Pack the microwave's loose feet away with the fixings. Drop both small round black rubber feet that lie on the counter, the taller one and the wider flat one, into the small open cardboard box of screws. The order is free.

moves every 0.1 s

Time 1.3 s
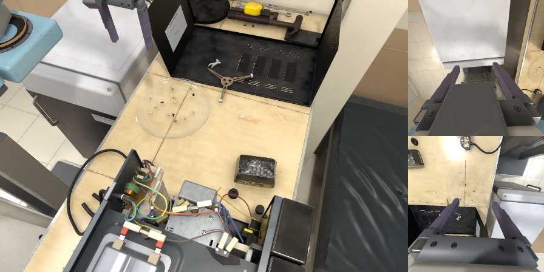C558 R454610384500600500406500534080e404493382 L375612472500600500594500466080e330501437

hold
R504503496
R510507490499500500500
R520514481497500501500
R530521471496500502493
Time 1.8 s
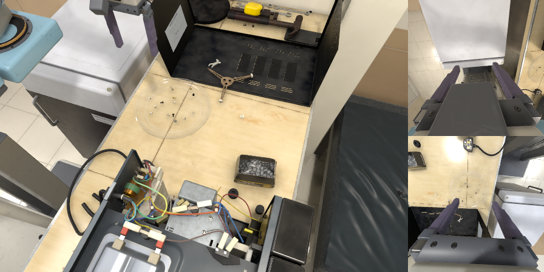C558 R458613380499600498406500534080e407494381 L375612472500600500594500466080e330501437

R538527463495500502500
R543531458494500502494
R545533455493499502500
R546534454493499502495
R546535454492499502500
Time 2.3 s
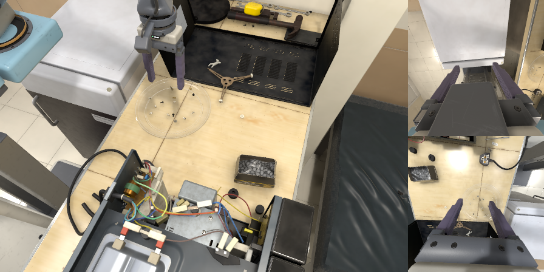C558 R473624365496600491406499534063e429504376 L375612472500600500594500466080e330501437

R546535454492500502494
R545536454492500502500
R545536454492500502495
R545537454492499501500
R544538454492499502495
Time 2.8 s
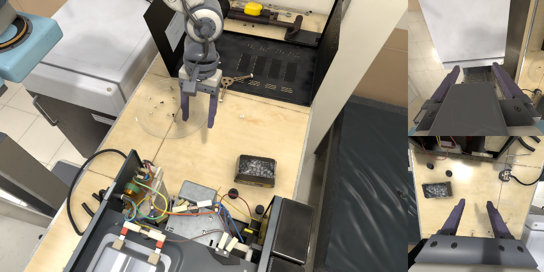C558 R493640345492598480406499533047e448521368 L375612472500600500594500466080e330501437

R544539454492499502500
R543540455492500502500
R541542456492500501500
R538545457493500501500
R532545462494499501500
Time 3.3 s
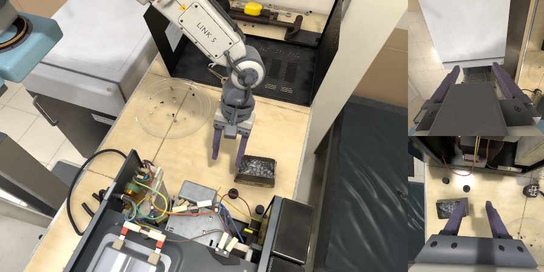C558 R510656327489595471406499533047e460547361 L375612472500600500594500466080e330501437

R523544469
R514538478497499500500
R507530486
R503520492
R501511497
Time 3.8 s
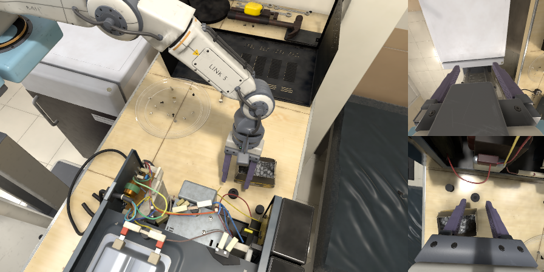C558 R514669320489594468405500532047e464567358 L375612472500600500594500466080e330501437

hold
hold
hold
hold
R499507497
R498514494
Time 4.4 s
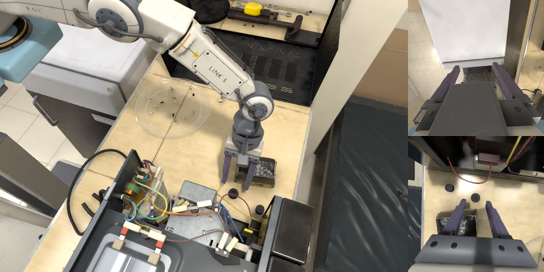C558 R514671320489594468405500532047e464568357 L375612472500600500594500466080e330501437

R497522492
R498524491
R498520493
R498514495
R499508497
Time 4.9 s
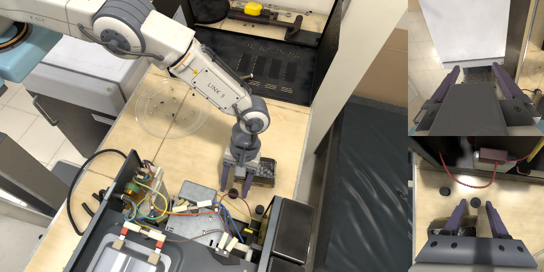C558 R513679317489594468405500532047e463576356 L375612472500600500594500466080e330501437

hold
hold
R500500500499501500460
R500500500499501500460
R500500500500500500460
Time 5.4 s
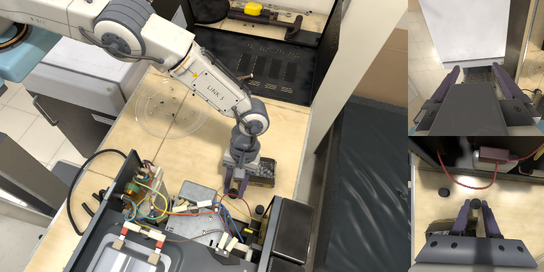C558 R513680317489594467406500533026e463578356 L375612472500600500594500466080e330501437

R499500500500500500490
R500500500500500500490
R500500500500500500490
R500500500500500500490
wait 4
R500489500500498500500
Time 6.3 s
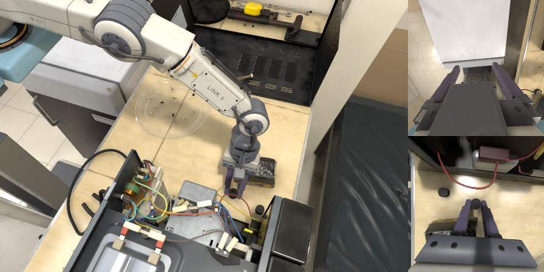C558 R513680317489594467406500533024e463578356 L375612472500600500594500466080e330501437

R500478500499497500500
R503461502498493500500
R506452506498489501500
R515455516497486501500
R524466526497485501500
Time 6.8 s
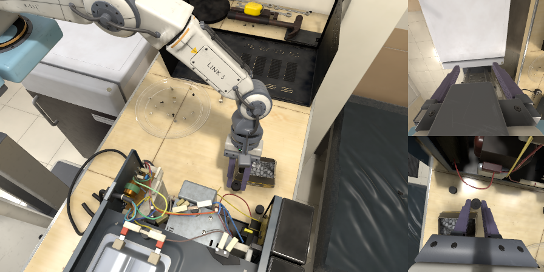C558 R515666318492593464403501523024e463563358 L375612472500600500594500466080e330501437

R530484534496486501500
R531500535497487501500
R523514527497490501500
R514523516
R507526508499496500500
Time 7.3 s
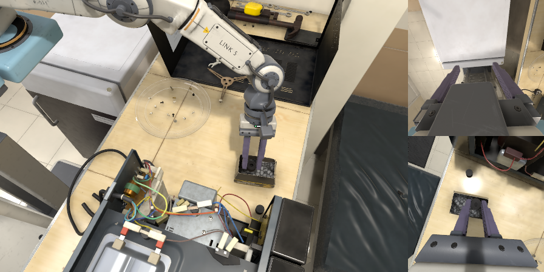C558 R525664329497591460400500507024e466568366 L375612472500600500594500466080e330501437

R503525503
R501518501
hold
hold
R500501500
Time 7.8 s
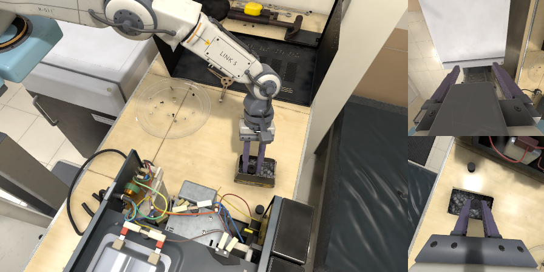C558 R526672330498591459400500505024e466575367 L375612472500600500594500466080e330501437

hold
hold
R500500500500500500510
R500500500500500500508
hold
hold
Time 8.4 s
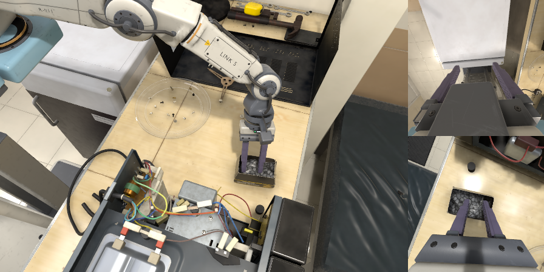C558 R526672330498591459400500505032e466575367 L375612472500600500594500466080e330501437

R500495500
R500486499
R501475495498498500500
R503466487496494499500
R505470477495491500504
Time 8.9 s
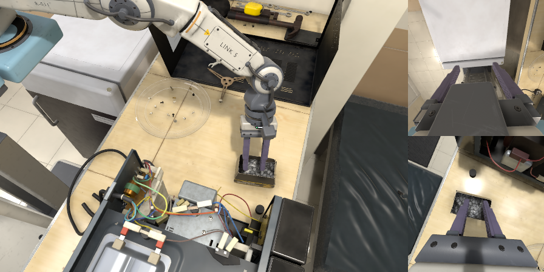C558 R527665328500590457400500501032e466569367 L375612472500600500594500466080e330501437

R507482467494490500500
R507502460493489500507
R507522456491487499500
R505535458491486499500
R504539464492487499500
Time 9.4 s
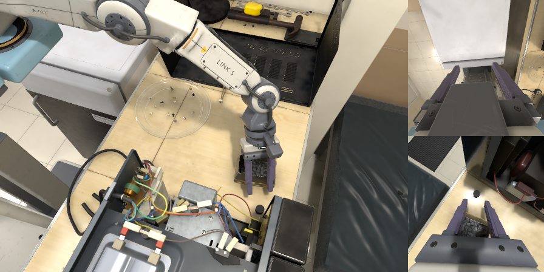C558 R529669312508585449401500484041e465573361 L375612472500600500594500466080e330501437

R503534472494491499500
R501527480
R500518488498497499500
R500510493
hold
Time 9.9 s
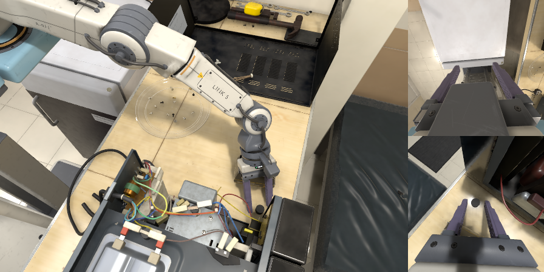C558 R530678306512583446402500478041e463584358 L375612472500600500594500466080e330501437

hold
hold
hold
R501502499
R501503497
R501504497
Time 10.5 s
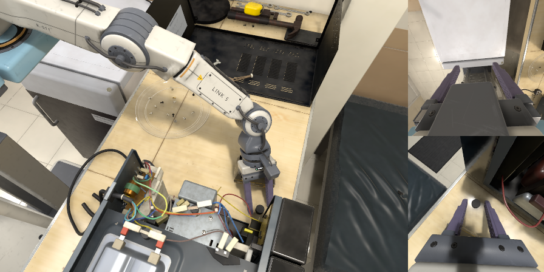C558 R530679305513583446402500478041e463586358 L375612472500600500594500466080e330501437

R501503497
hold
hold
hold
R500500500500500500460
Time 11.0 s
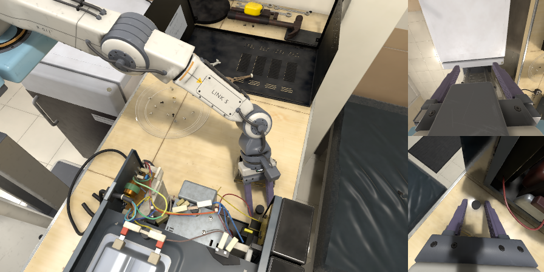C558 R530679305513583446402500478040e462588357 L375612472500600500594500466080e330501437

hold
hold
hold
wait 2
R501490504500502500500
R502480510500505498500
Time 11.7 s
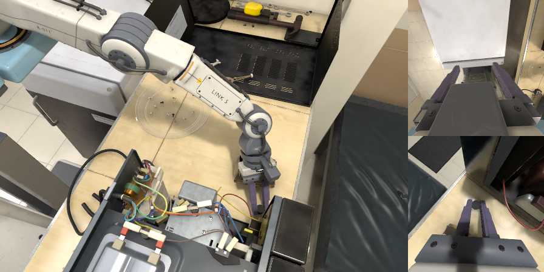C558 R530679305512583446402500478019e462587357 L375612472500600500594500466080e330501437

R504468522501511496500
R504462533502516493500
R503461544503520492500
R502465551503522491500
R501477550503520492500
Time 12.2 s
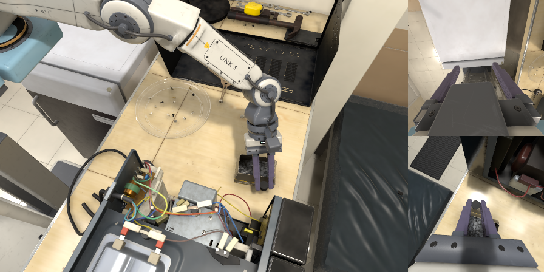C558 R532665318509583445400510499021e466573365 L375612472500600500594500466080e330501437

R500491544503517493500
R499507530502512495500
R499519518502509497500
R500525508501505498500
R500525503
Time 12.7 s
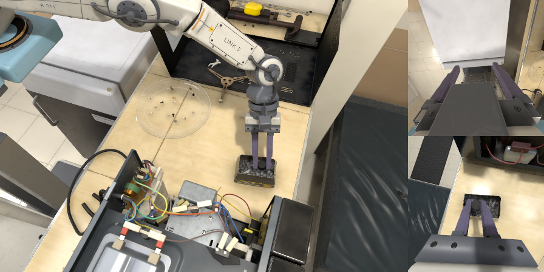C558 R532666330505584447403516516021e467575371 L375612472500600500594500466080e330501437

R500518501
hold
hold
hold
hold
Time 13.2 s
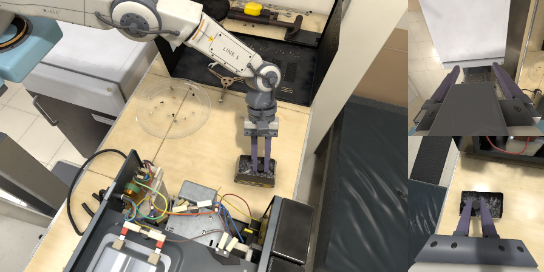C558 R532672330505584447403517517019e466580371 L375612472500600500594500466080e330501437

R500500500500500500510
R500500500500500500508
hold
hold
R499495500
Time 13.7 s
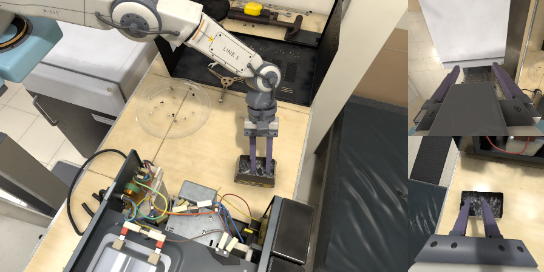C558 R532672330505584447403517517027e466580371 L375612472500600500594500466080e330501437

R499487500
R500474500
R500461500
R498450504500500500524
R495443510
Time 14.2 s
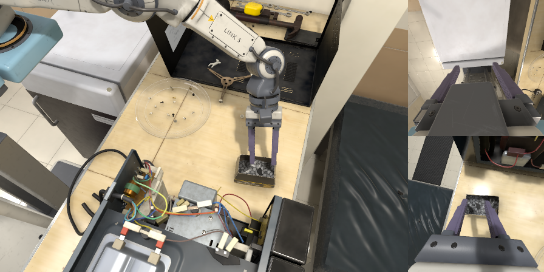C558 R532659331506584447403517517050e467568372 L375612472500600500594500466080e330501437

R491441517500500500532
R489444521
R489452521500500501507
R490462518
R493475513
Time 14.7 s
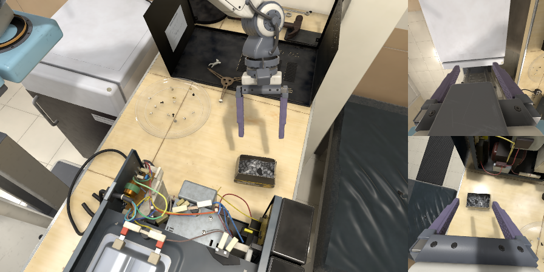C558 R528639338506584447403517517080e463547376 L375612472500600500594500466080e330501437

R496486507
hold
hold
hold
hold
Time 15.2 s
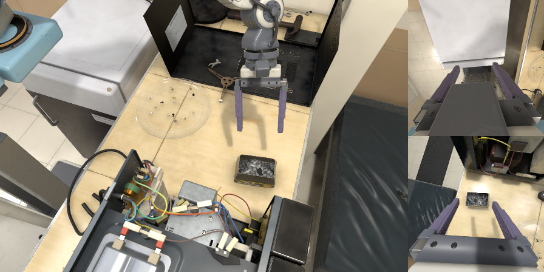C558 R527637339505584447403517517080e462544377 L375612472500600500594500466080e330501437

hold
hold
hold
hold
hold
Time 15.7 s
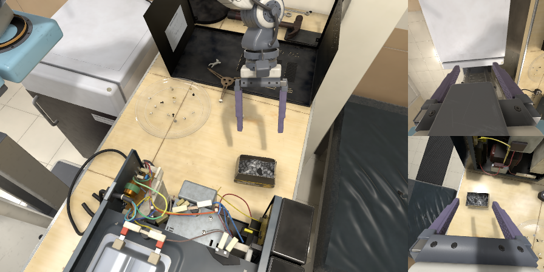C558 R527637339505584447403517517080e462544377 L375612472500600500594500466080e330501437

done
